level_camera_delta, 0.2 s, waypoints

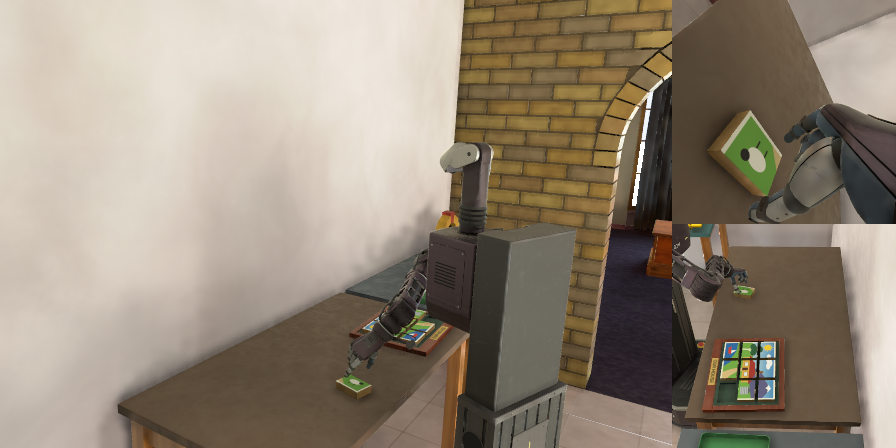R 82 710 1376, -26 91 32, -77 0 -64, 47, tips 13 -1 105, 13 80 105, 5 37 62, -9 34 55, -18 33 50. Base. Camera 767, 1 21 98, 100 -3 0

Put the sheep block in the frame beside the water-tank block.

R498504480500493500499t500500500i500501500m500500500r500500499l500500500 B500500500
